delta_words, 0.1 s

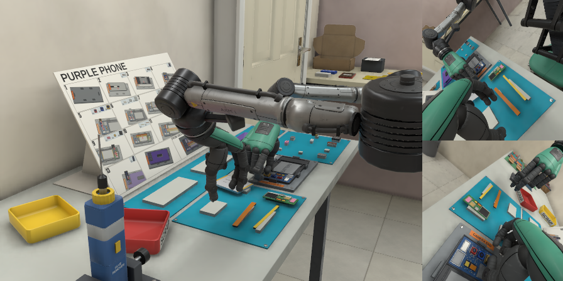R 125 403 931, -5 100 -3, -49 -5 -87, 9, tips 17 31 102, 18 65 107, 7 43 74, -10 40 66, -22 39 59. L 29 336 729, -1 100 0, -66 0 -75, 49, tips 15 -15 124, 23 -79 125, 6 -79 125, -10 -40 66, -22 -39 60. Base. Camera 1263, 0 31 95, 100 -1 0

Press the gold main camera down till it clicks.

R left 1 down 16 near 2 tipright 1 open 4t500497506i500500500m500500500r500500500l500500500 L left 3 down 2 tipaway 0 open 1t500500500i500499500m500500500r500500500l501500500
